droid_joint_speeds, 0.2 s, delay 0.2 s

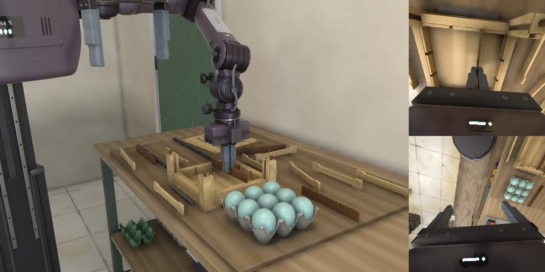R joints 153 -4 -140 99 -25 55 -164, 440 6 381, 1 -1 -100, 0 100 -1, 110. L joints 80 83 -113 112 -60 -13 97, 320 386 61, 1 0 -100, 34 94 0, 3. Torso joints 848. Base. Camera 889 -352 416, -63 72 -28, 76 65 -3

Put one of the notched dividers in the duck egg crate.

[0.01, 0.01, 0.00, 0.01, 0.00, 0.00, 0.00, 0.00, 0.00, 0.00, 0.00, 0.01, -0.01, 0.00, 0.00, 1.00, 0.000, 0.000, 0.000, 0.00]
